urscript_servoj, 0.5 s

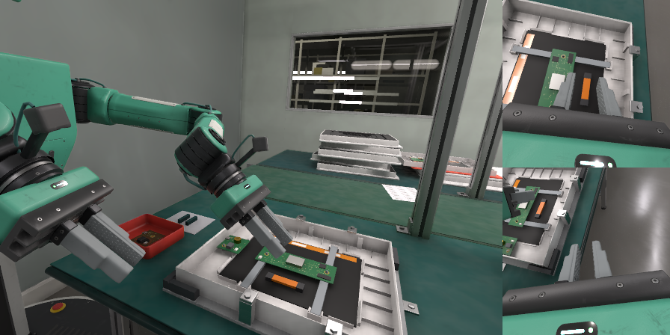R joints 74 62 -76 134 -142 75 70, 568 -239 125, 76 8 -65, 9 -100 -1, 19. L joints 83 12 -90 86 -143 66 71, 739 -82 81, 74 -20 -64, -26 -96 0, 32. Torso joints 483. Base. Camera 745 -466 308, -15 96 -25, 98 17 5
servoj([1.2948, 1.0875, -1.3302, 2.3442, -2.4715, 1.3026, 1.2285]) # right
rq_move(212) # right
servoj([1.4459, 0.2050, -1.5727, 1.5013, -2.5014, 1.1441, 1.2308]) # left
rq_move(181) # left
set_torso([0.483])
set_base([0.000, 0.000, 0.0000])

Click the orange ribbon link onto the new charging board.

servoj([1.2924, 1.0861, -1.3305, 2.3455, -2.4804, 1.3035, 1.2307]) # right
servoj([1.4112, 0.1810, -1.5857, 1.4691, -2.5420, 1.1218, 1.2461]) # left
set_base([0.000, 0.000, -0.0002])
